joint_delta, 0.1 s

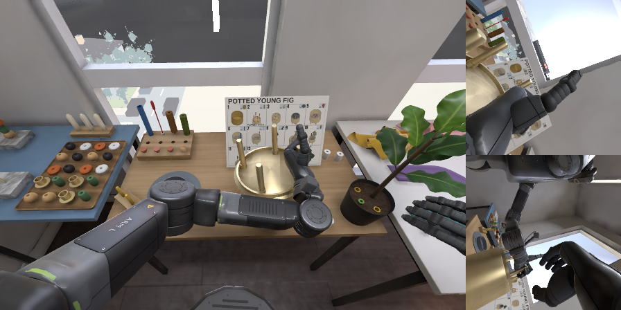R joints -49 45 51 117 -27 69 54, 269 -352 312, 75 51 -42, -15 75 64, 39, tips 14 20 124, 21 74 125, 4 74 126, -12 74 121, -28 76 109. L joints 58 -10 -94 82 140 92 19, 492 -197 319, 75 -61 26, -66 -74 16, 0, tips 112 -48 60, 21 -42 65, 5 -40 65, -5 -32 61, -26 -41 72. Torso joints 313. Base. Head 3 46. Camera 84 0 684, 67 4 -74, 5 -100 0

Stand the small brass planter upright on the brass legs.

R500499500500500500500501t500500500i499500500r500500500l500499500 L492453522442507529485500t500499501i502496501m500500499r500500499l500501499 B500500500
